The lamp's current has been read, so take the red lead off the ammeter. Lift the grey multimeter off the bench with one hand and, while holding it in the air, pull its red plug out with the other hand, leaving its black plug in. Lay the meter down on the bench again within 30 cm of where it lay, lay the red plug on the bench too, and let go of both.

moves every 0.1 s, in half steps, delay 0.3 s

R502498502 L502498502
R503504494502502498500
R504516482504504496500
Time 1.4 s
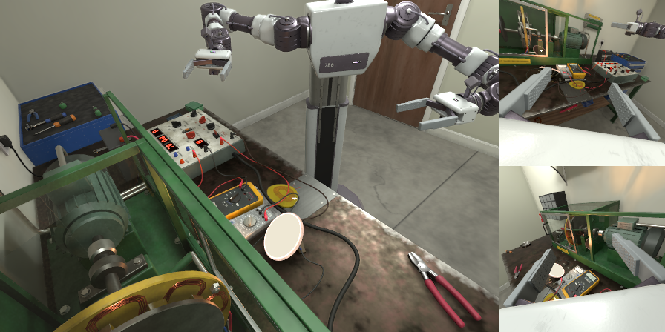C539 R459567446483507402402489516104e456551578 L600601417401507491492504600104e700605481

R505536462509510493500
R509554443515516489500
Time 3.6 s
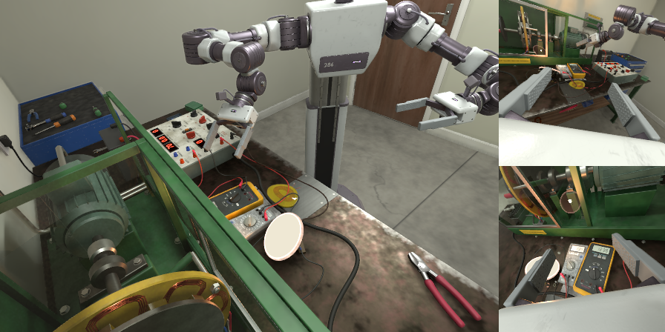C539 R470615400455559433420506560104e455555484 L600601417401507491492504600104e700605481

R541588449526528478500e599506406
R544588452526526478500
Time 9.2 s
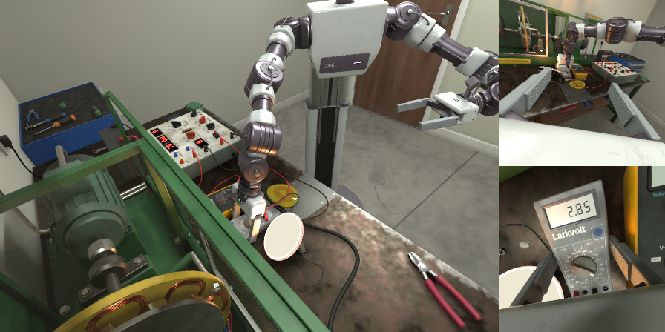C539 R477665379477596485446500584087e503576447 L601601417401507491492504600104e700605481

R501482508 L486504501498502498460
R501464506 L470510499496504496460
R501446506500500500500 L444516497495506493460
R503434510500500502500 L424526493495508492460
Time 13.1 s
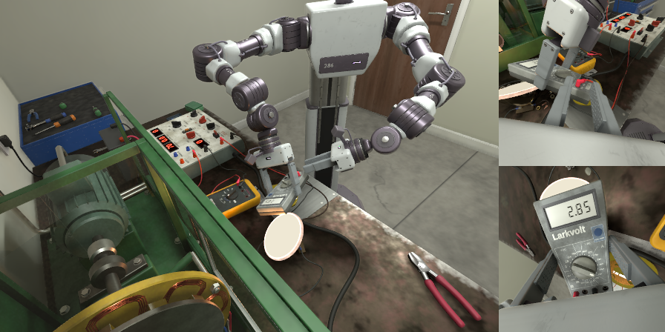C539 R511642390519583447423546544087e461565475 L525630406410541516527522594030e631592443

L465518511501502508500
L473514508501502506495
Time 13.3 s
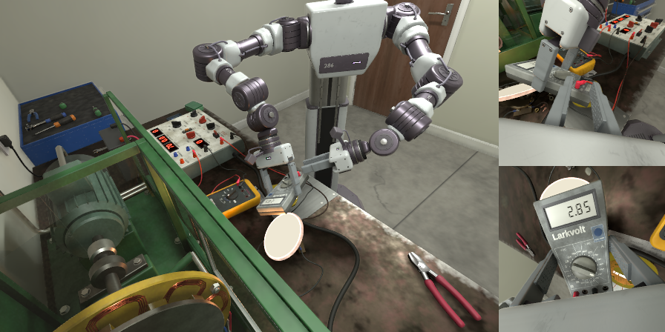C539 R511642390519583447423546544087e461565475 L522631407409539517527522594030e627593443

L486504501
L494498495
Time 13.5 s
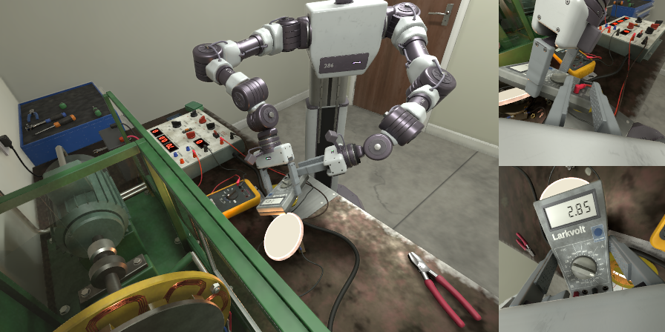C539 R511642390519583447423546544087e461565475 L517634408408535518527522594030e623594444

Le486486499
hold
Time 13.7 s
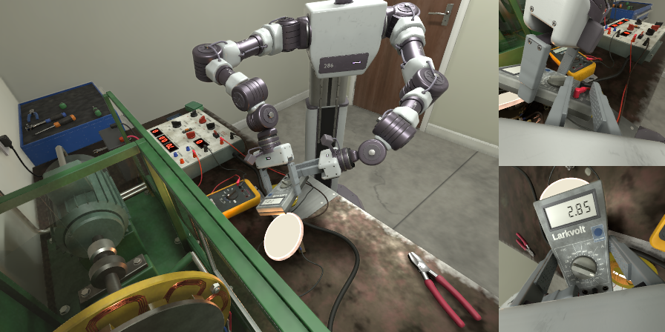C539 R511642390519583447423546544087e461565475 L515635408408534519527522594026e620594445

hold
L504498502500498500474
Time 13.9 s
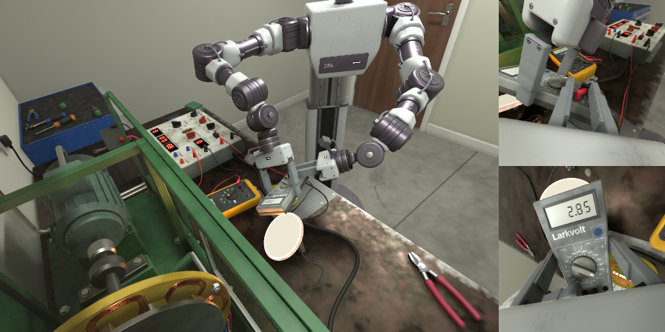C539 R511642390519583447423546544087e461565475 L515635407408534519527523594026e618593445

hold
hold
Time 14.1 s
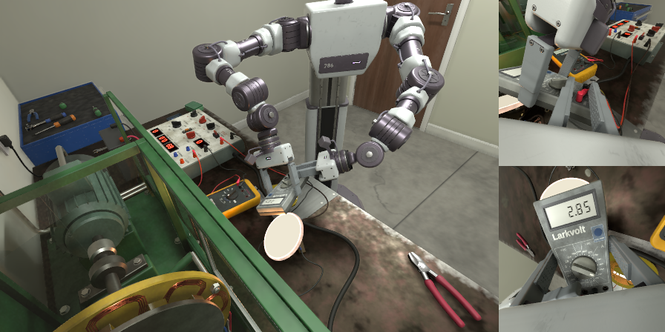C539 R511642390519583447423546544087e461565475 L515635407408534519527522594025e619592444

L504496502
L504496502498500500500
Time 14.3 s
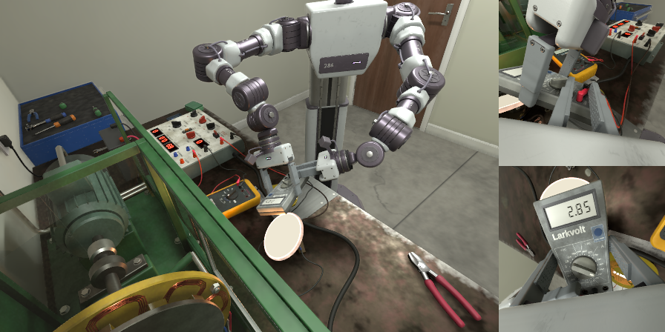C539 R511642390519583447423546544087e461565475 L515635407408534518527522594019e619593444

hold
L504496502498500500507
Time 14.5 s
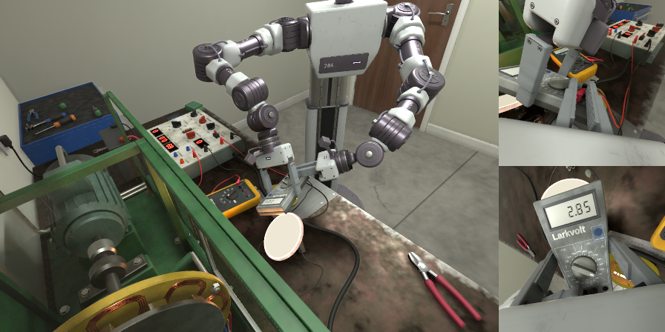C539 R511642389519583447423546544087e461565475 L515635407408534518527522594011e619593444

L504496502
hold
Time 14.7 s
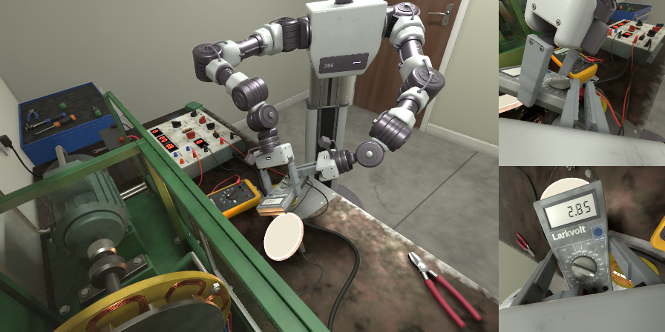C539 R511642390519583447423546544087e461565475 L515635407408534519527522594009e619592444

hold
hold
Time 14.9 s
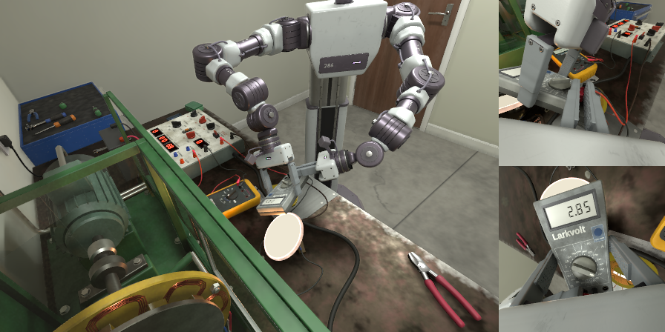C539 R511642390519583448423546544087e461565475 L515635407408534518527523593017e619592444

hold
hold
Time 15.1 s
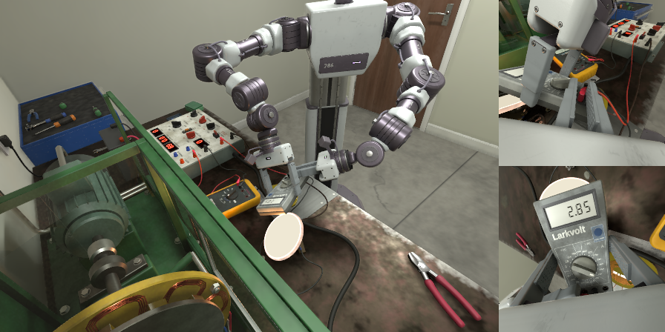C539 R511642390519583447423546544087e461565475 L515635407408534518527523593017e619592444

hold
L501498506
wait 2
L503498506
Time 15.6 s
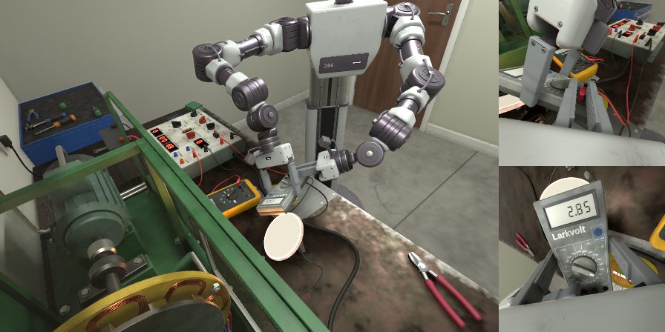C539 R511642390519583447423546544087e461565475 L515635407408534518527523593017e619592444

hold
hold
L497486508505504514500
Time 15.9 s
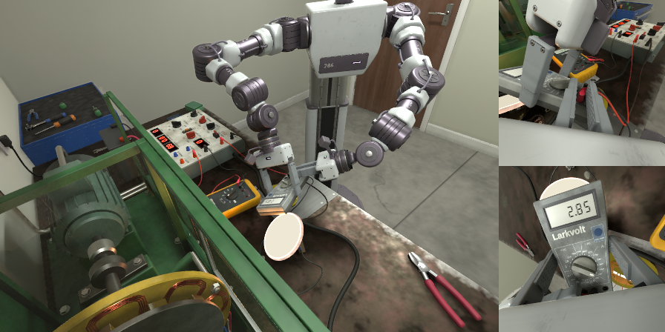C539 R511642390519583447423546544087e461565475 L514635407408534518527523593017e619593444

L493476511509508529500
L485480513513508537500e444518517
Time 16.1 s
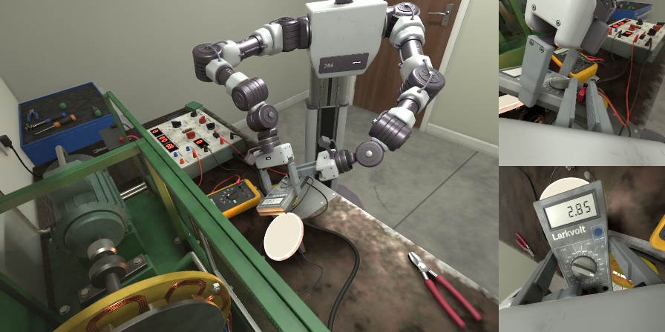C539 R511642390519583447423546544087e461565475 L515635407408534518527523593017e619593444

L483490513511508535500e431522526
L485500513504504518500
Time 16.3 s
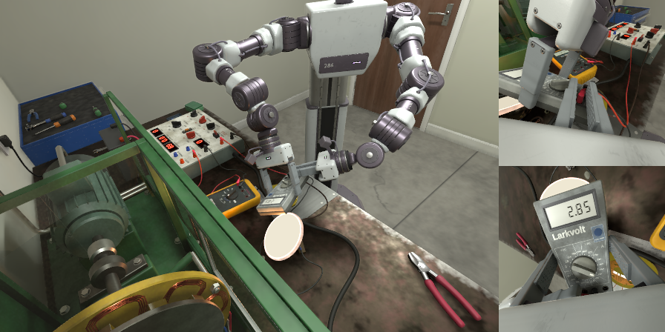C539 R511642390519583447423546544087e461565475 L514633407406526521527523593017e617593445

L491502511500502504500
L499502506498498498500
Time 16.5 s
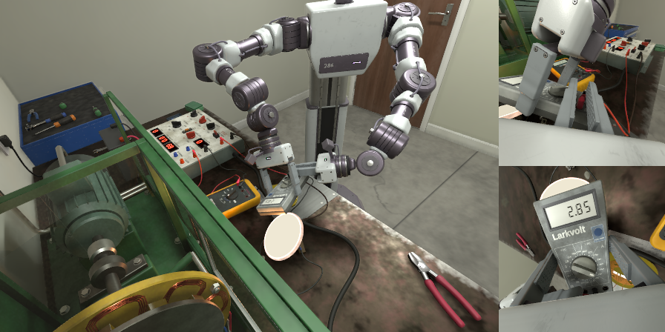C539 R511642390519583447423545544087e461565475 L511633408404512525527522594017e612596447

Le496502502
hold
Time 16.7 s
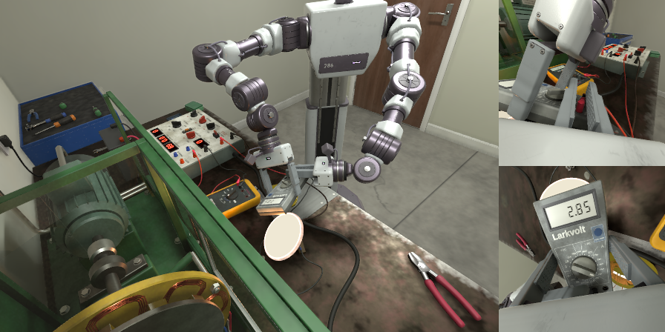C539 R511642390519583447423546544087e461565475 L510633408404512526528522593017e609596448

hold
L503498506
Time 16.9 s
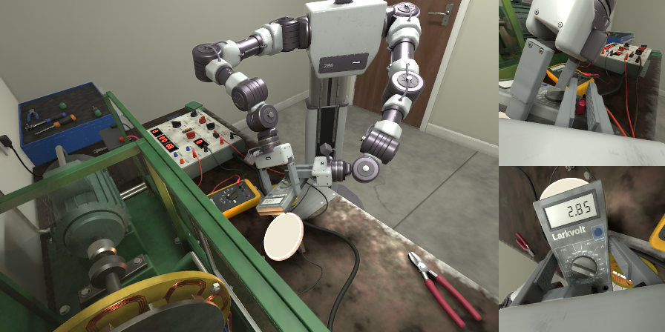C539 R511642390519583447423545544087e461565475 L510633408404512525527523594017e610596448

L503498506500500500483
hold
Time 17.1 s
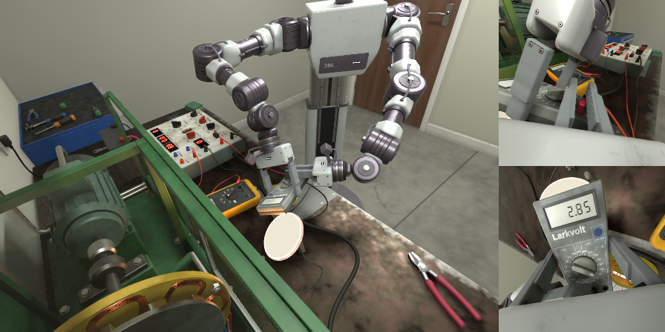C539 R511642390519583447422545544087e461565475 L510633408404512525527522594017e610597448

hold
hold
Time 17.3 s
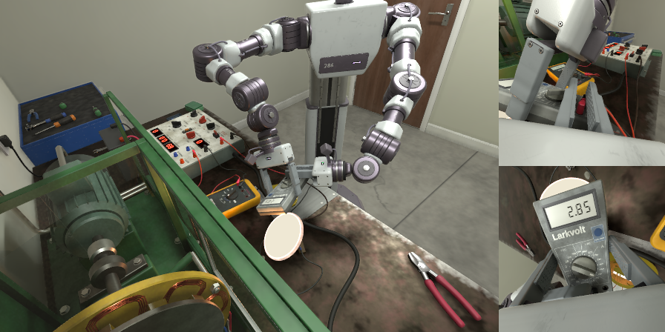C539 R511642390519583447423546544087e461565475 L510634408404512525527522594015e610597448

hold
hold
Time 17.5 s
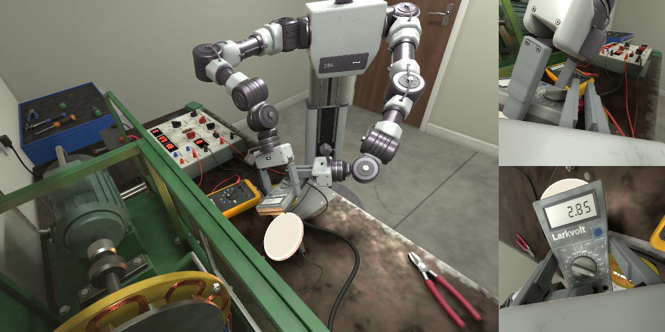C539 R511642389519583447423546544087e461565475 L510634409404512525528522594009e610597448

R499496506504500504500 L504496502499496494500
R499496508507500509500 L504498502499494488500
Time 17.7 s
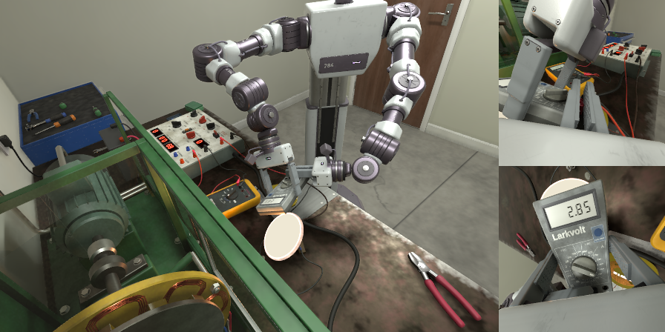C539 R511642389519583447423546544087e461565475 L510634409404512525528522594008e610597448

R497496508509500513500 L504496502499494484500
R497498508511502517500 L504498502500494482500
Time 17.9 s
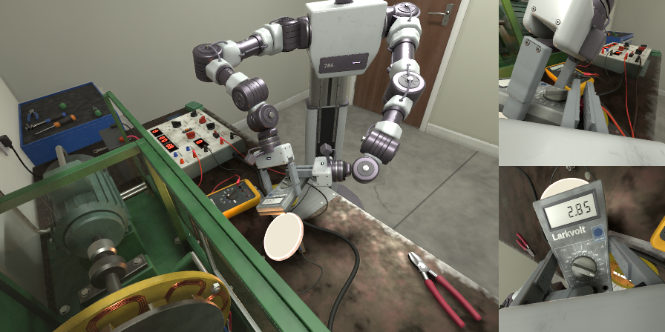C539 R511642390518583448422545544087e461565474 L510634409404514525528522594008e610596448

R495496506511502517500 L504496500498494482500
R495496506509502517500 L504498502498494482500
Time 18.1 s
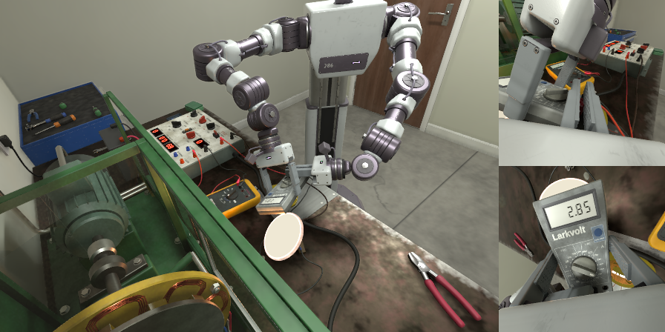C539 R510642390515585450421540545087e463564473 L510634409405519523527520594009e613596447

R495496506509502517500 L502498502498496480500
R495496506509502517500 L504498502500496482500
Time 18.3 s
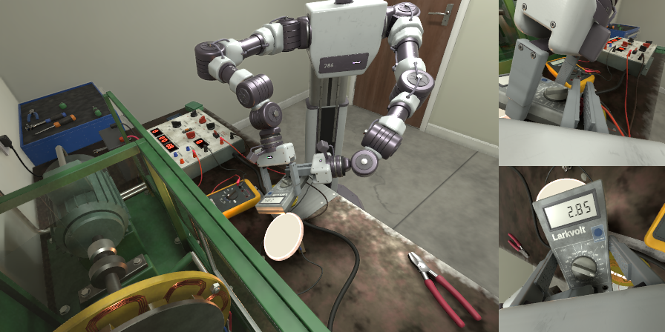C539 R510642390512587452419536547087e465563470 L510634409405523522526519595008e615594446

hold
L506498503499498492500
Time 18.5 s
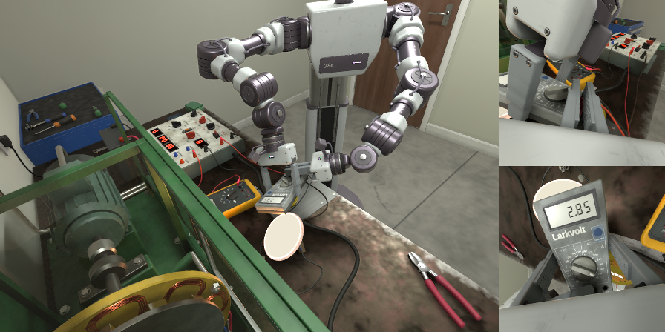C539 R510642390507589455418530548087e467561468 L510634409407529520526517595008e617593445

hold
hold
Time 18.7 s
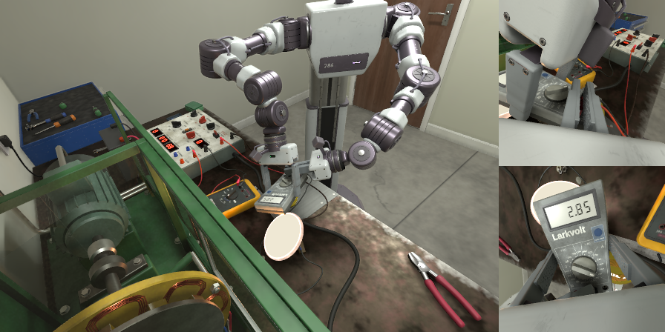C539 R510642391504590457417528549087e469560467 L510634408407532520526516595008e617591445

hold
R497496506503500506500 L504498502499498494500
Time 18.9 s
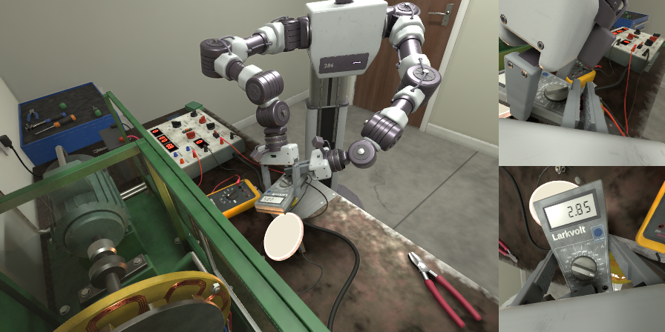C539 R510642391504590457417528549087e469560466 L510634408408533520526516595008e617591444

R497496506505500510500 L506498503499498490500
R497496506507500513500 L506498503499496488500
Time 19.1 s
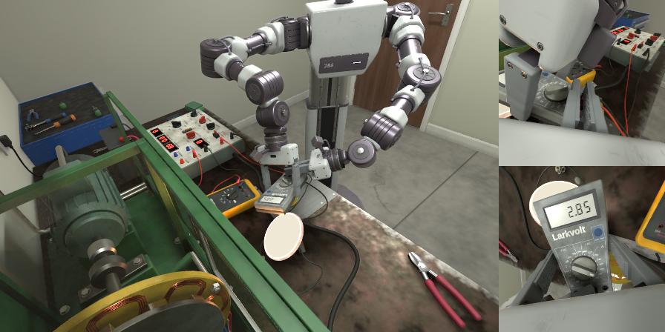C539 R509642391504590457417528549087e469560466 L510634408408533520526516595008e617591444

R497496506507502513500 L506500501497496486500
hold
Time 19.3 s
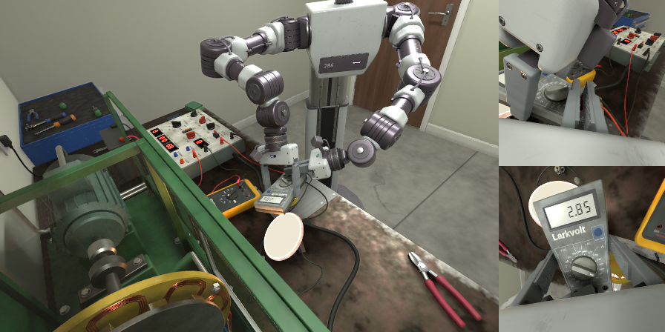C539 R509641391503591458417526550087e470560466 L509634409408534519526515595008e617590444

hold
hold
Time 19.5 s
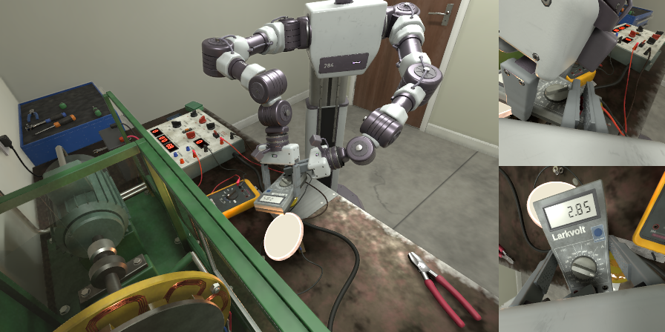C539 R509641391500591460416522550087e472559464 L509634409409537518525514596008e617589444

L506498503
R500496504500498502500
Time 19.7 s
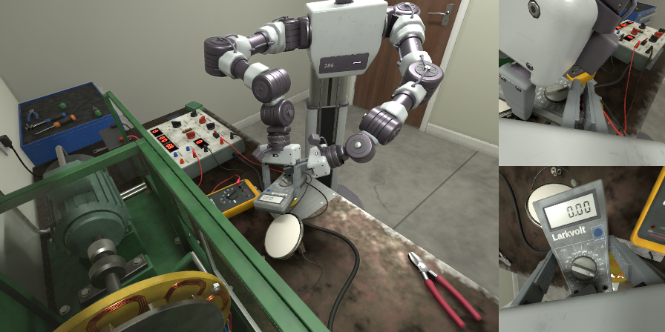C539 R509641391498592460417520551087e473558463 L509634409410539518525514596008e617588444

hold
hold
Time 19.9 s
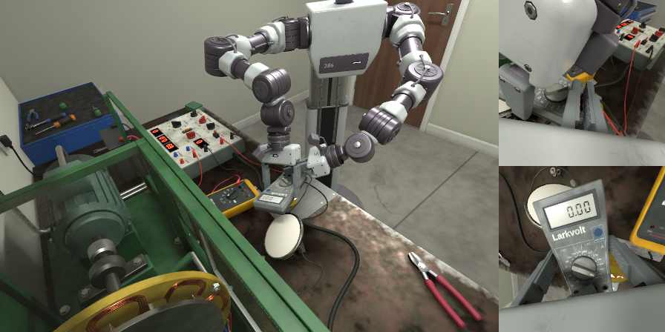C539 R509641391498592460416520551087e473558463 L509634409410540518525515596008e617588444

L506492503502500504500
R500498504 L506484505503502508500
L506476505503502514500
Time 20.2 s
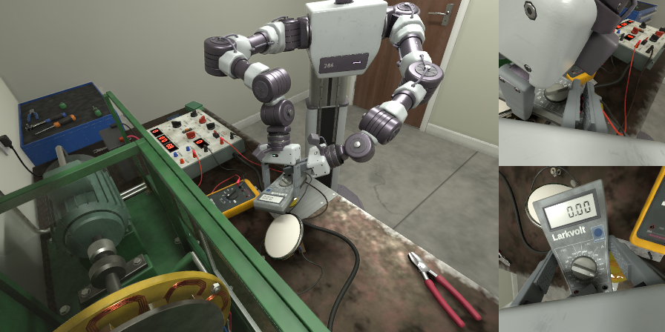C539 R509641391498592460416520551087e473558463 L509634409410539518525515596008e617588444

L505474507503502514500
L514480505
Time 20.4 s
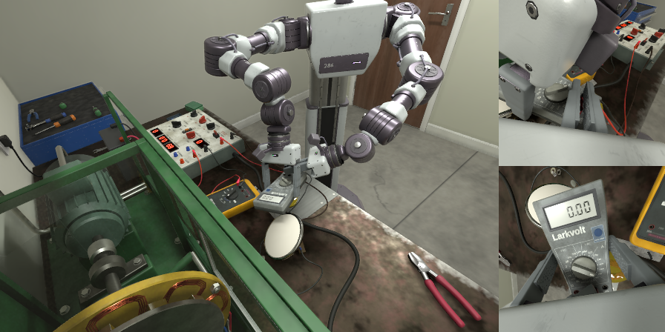C539 R509641391498592461416520551087e473558463 L509633409409537519525514596008e617589444

R500500502500500502500 L524484506502500504500
R494498499500504502500 L536488505
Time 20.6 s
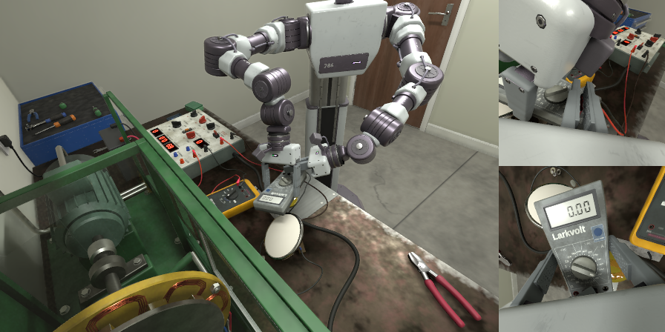C539 R509641391498592461416520551087e473558463 L509631409407532520525515596008e618590444

R484496497502510504500 L545488508
R467494491503518506500 L560496503502500502500
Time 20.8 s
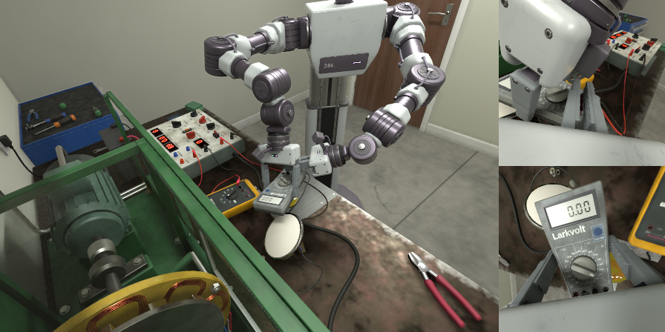C539 R508641391497592461416519551087e473558463 L512629409407531520525514596008e621590443

R451492486505524508500 L566510502504498500500
R437492480507530511500 L549538496508494497500
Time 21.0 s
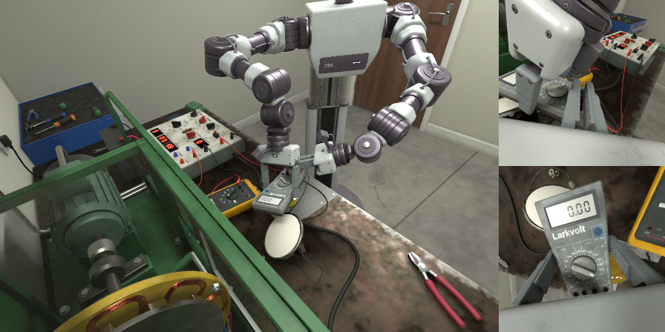C539 R506641391494592462418517554087e473558463 L516628409407531519525514596008e625591443

R428492478509534513500 L521562492513490493500
R424492477509536513500 L493578487513488489500
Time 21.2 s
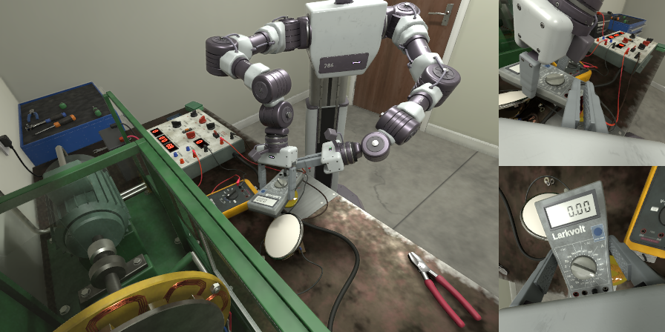C539 R501641389488593464423514562087e475558461 L522630409407530519524513596008e632592443

R422494479509536513500 L481580486511486489500
R426514477511532507500 L481580488509488491500
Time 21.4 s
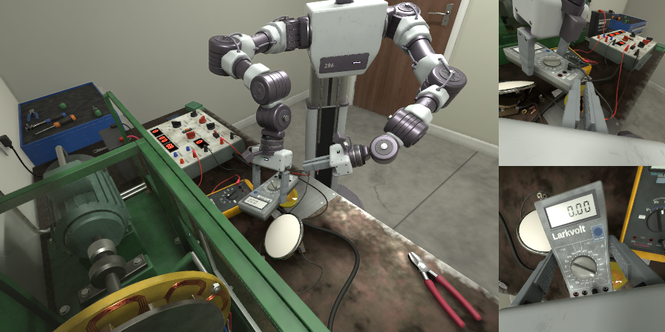C539 R494640386481593469430509571087e478557459 L524637407407532517521508597008e632594444

R432538478516528499500e580534453 L489578493507490493500
R449560481515516491500e588552454 L496568496505494494500
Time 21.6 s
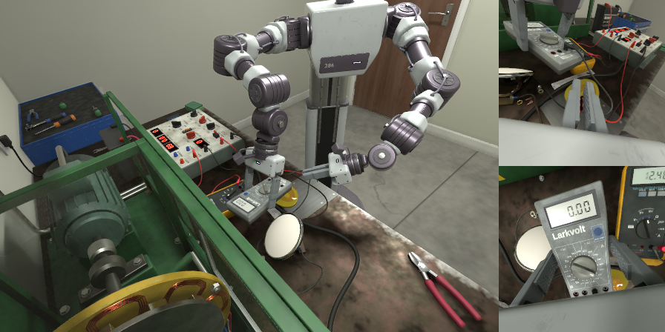C539 R488640384476593473436505577087e482557456 L522643406407534515518504598008e627597445

R467570485511506487500e596566456 L502558498e438516521
R485568493507500491500e579570469 L508542503e456516516
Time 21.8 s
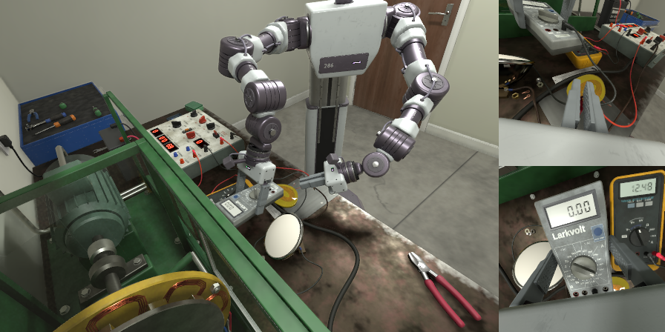C539 R479645382474595483446500584087e488559452 L520652405408537513514501599008e622599446

R494562497 L513532507e477522510
R504544502 L518512504
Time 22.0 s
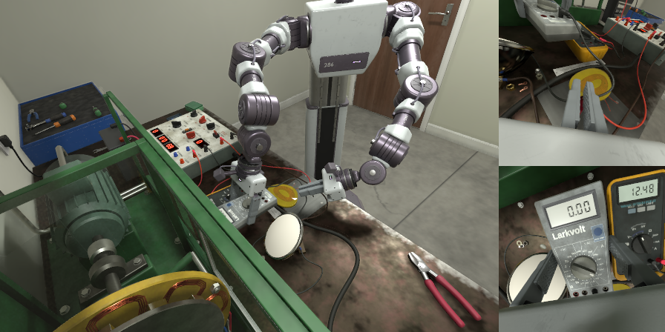C539 R476653380478597487447499585087e496564448 L520658404408537513514500599008e616599449

R505540508 L520510506
R503530510498500500500 L520508506
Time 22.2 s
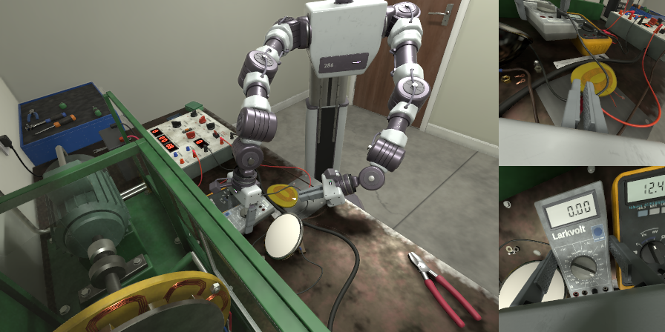C539 R475658379479597488446499584087e502570446 L521661404408537512514500599008e615602449

R503520510 L518506506
R503510510
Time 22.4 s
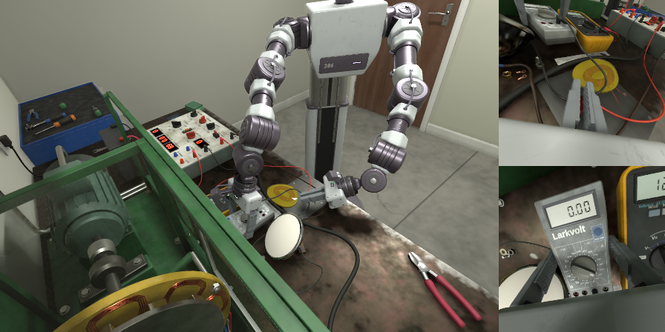C539 R476661379479597487446499584087e505575446 L522662404408537512514500599008e614603450

hold
hold
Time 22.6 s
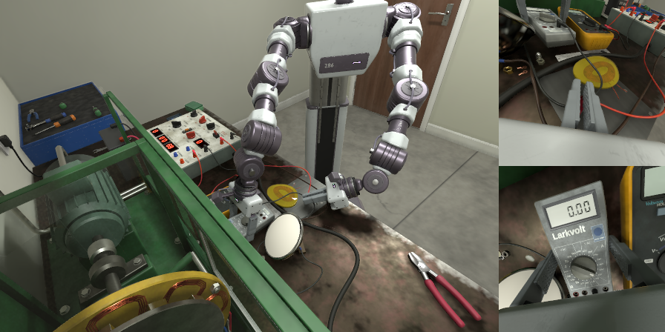C539 R475664379479597487447500585087e506577446 L523663403408537513514500599008e615603450

hold
hold
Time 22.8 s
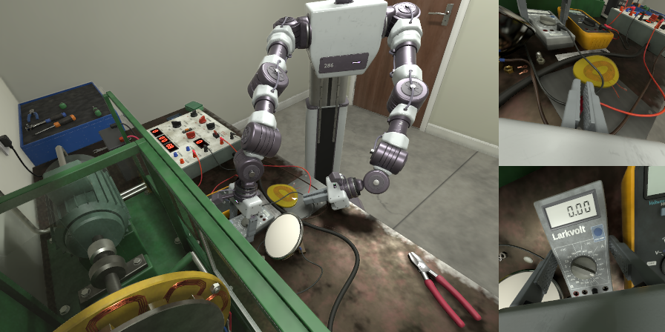C539 R475664379479597487447500584087e507578446 L523663404408537513514500599008e614603450

R505496510
L503496506500500500500
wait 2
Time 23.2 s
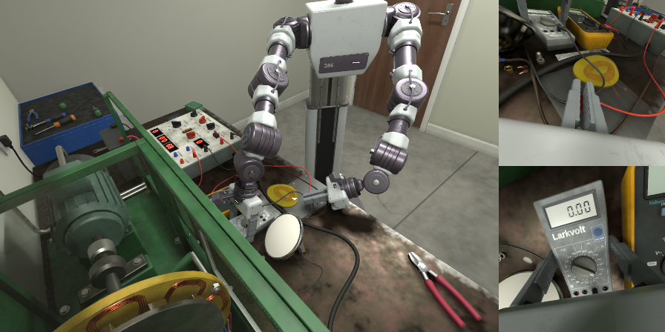C539 R475665379479597487446500584087e507578446 L523663404408537513514500599008e614603450

hold
R503498510498500502500 L503496506500500500530
R503500510498500504511
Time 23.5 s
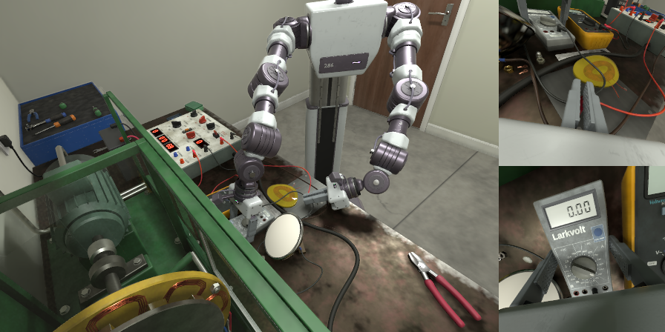C539 R476665379479597487446500584087e506578446 L523663403408537513514500599008e614603450

hold
L503494506
